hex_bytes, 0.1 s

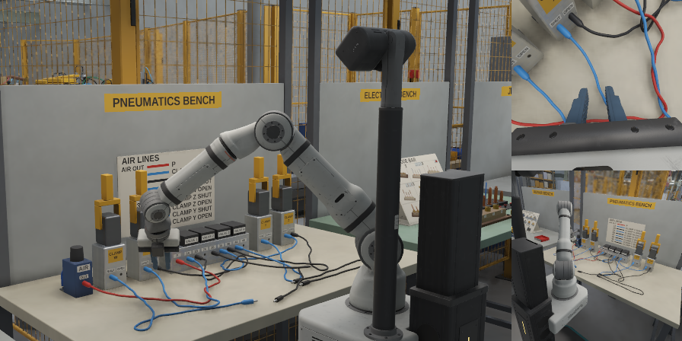R -265 534 1787, -1 86 51, 100 -1 3, 24. Base. Camera 633, 0 15 99, 100 0 0

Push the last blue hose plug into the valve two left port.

7E48AF8047867FA8C9C72800800800
